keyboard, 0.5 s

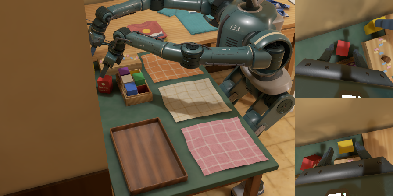R -313 951 1510, -45 88 -14, -31 -1 95, 69. L -219 951 1362, -45 89 10, 22 0 97, 60. Base. Camera 1062, -2 63 77, 100 3 0

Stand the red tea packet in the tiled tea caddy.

L> a1 f16
